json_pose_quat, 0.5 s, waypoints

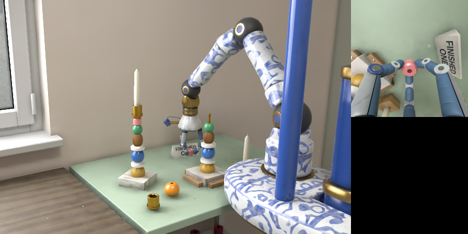R 531 23 61, 1 0 -100, 42 -91 1, 27, tips 0 -21 146, 19 10 147, -19 10 146. Base. Camera -719 966 613, 79 -55 -26, -57 -82 1
{"arm": {"position": [0.531, 0.023, 0.061], "rotation": [0.003, 0.976, 0.218, 0.005], "gripper": 0.027, "thumb": [0.000, -0.021, 0.146], "index": [0.019, 0.010, 0.147], "middle": [-0.019, 0.010, 0.146]}, "base": [0.000, 0.000, 0.000]}

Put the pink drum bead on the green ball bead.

{"arm": {"position": [0.441, 0.029, 0.238], "rotation": [0.000, 0.976, 0.217, 0.006], "gripper": 0.012, "thumb": [0.000, -0.009, 0.141], "index": [0.002, 0.001, 0.137], "middle": [-0.002, 0.001, 0.137]}}
